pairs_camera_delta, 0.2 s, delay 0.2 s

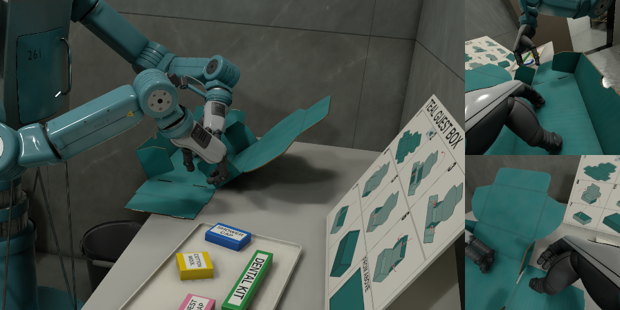R -61 32 1072, -16 57 81, 93 36 -7, 30, tips 15 24 125, 21 69 126, 4 69 125. L -75 8 1250, -32 92 24, -25 -32 91, 67, tips 16 -3 124, 21 -87 126, 5 -84 123. Camera 456, 7 -94 -34

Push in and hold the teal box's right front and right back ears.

R: position x=+2 y=+2 z=+1 rotation rx=-0.2 ry=+0.0 rz=+0.1 grip=+1 thumb thumb_x=+0 thumb_y=+0 thumb_z=+0 index index_x=+0 index_y=-1 index_z=+0 middle middle_x=+0 middle_y=+0 middle_z=+0 | L: position x=-4 y=+16 z=+10 rotation rx=+0.2 ry=-0.5 rz=+0.7 grip=-1 thumb thumb_x=-1 thumb_y=-3 thumb_z=+1 index index_x=+0 index_y=+0 index_z=+0 middle middle_x=-1 middle_y=-3 middle_z=+1
